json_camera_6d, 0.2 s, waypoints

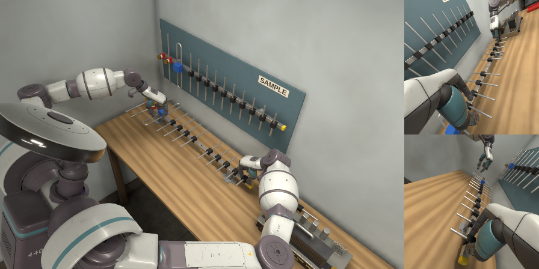R 211 208 1416, -6 70 72, -63 -58 51, 8, tips 21 39 153, 23 79 155, 9 56 79. L -238 -110 1586, -4 72 69, -100 0 -6, 19, tips 21 -31 153, 23 -85 155, 9 -54 93. Base. Camera 1211, 4 -73 -68
{"right": {"position": [0.211, 0.208, 1.416], "rotation": [-0.771, 0.425, -0.474, -0.634, -0.578, 0.514], "gripper": 0.008, "thumb": [0.021, 0.039, 0.153], "index": [0.023, 0.079, 0.155], "middle": [0.009, 0.056, 0.079]}, "left": {"position": [-0.238, -0.110, 1.586], "rotation": [0.045, 0.693, -0.720, -0.998, 0.005, -0.058], "gripper": 0.019, "thumb": [0.021, -0.031, 0.153], "index": [0.023, -0.085, 0.155], "middle": [0.009, -0.054, 0.093]}, "base": [0.000, 0.000, 0.000]}

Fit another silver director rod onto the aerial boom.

{"right": {"position": [0.211, 0.207, 1.415], "rotation": [-0.770, 0.426, -0.474, -0.635, -0.576, 0.514], "gripper": 0.007, "thumb": [0.021, 0.040, 0.152], "index": [0.023, 0.079, 0.155], "middle": [0.009, 0.056, 0.079]}, "left": {"position": [-0.238, -0.110, 1.586], "rotation": [0.045, 0.693, -0.720, -0.998, 0.005, -0.058], "gripper": 0.019, "thumb": [0.021, -0.031, 0.153], "index": [0.022, -0.085, 0.155], "middle": [0.009, -0.054, 0.092]}, "base": [0.000, 0.000, 0.000]}
